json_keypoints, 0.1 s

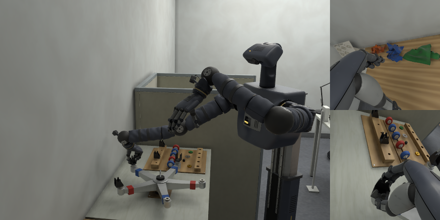R 526 -566 875, 8 -21 -97, -94 -35 0, 30, tips 16 24 124, 25 69 126, 6 69 126, -10 43 55, -22 42 51. L 546 96 1280, 0 0 -100, -100 0 0, 96, tips 15 12 123, 21 -106 124, 4 -106 125, -13 -107 122, -28 -104 102. Base. Camera 1134 1150 1672, -42 -87 -26, -90 43 0
{"right": {"points": [516.4, -540.7, 992.0, 549.3, -556.9, 875.1, 502.7, -574.4, 875.0], "thumb": [15.6, 24.0, 124.4], "index": [24.7, 68.8, 125.5], "middle": [6.4, 68.9, 125.6], "ring": [-9.9, 43.1, 55.5], "little": [-21.9, 41.9, 51.0]}, "left": {"points": [545.7, 95.6, 1399.7, 487.7, 95.5, 1279.7, 603.7, 95.5, 1279.7], "thumb": [15.1, 12.0, 123.1], "index": [21.1, -105.7, 124.2], "middle": [4.0, -106.2, 125.3], "ring": [-12.5, -106.9, 121.5], "little": [-28.1, -104.4, 102.2]}, "base": [0.0, 0.0, 0.000]}

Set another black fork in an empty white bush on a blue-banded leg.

{"right": {"points": [516.5, -540.8, 991.3, 553.4, -555.4, 874.3, 498.8, -576.0, 874.2], "thumb": [15.6, 18.5, 124.4], "index": [24.7, 74.8, 125.5], "middle": [6.5, 74.4, 125.7], "ring": [-10.0, 42.2, 57.3], "little": [-21.2, 41.1, 51.8]}, "left": {"points": [546.1, 95.6, 1399.6, 488.0, 95.6, 1279.6, 604.0, 95.6, 1279.5]}, "base": [0.1, 0.0, 0.000]}
